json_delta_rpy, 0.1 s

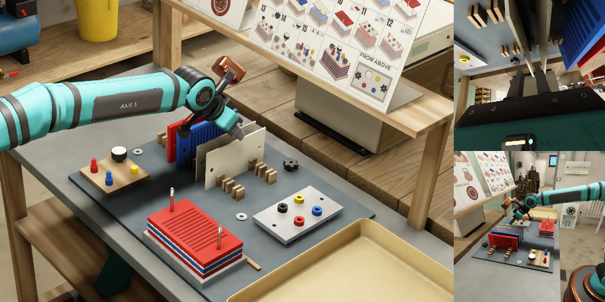R 812 -43 148, 64 -4 -77, 6 100 0, 24. Base. Camera -331 -1087 1146, 60 56 -56, 71 -71 5

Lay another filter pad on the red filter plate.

{"arm": {"position": {"x": 0.2, "y": -0.6, "z": -8.3}}}
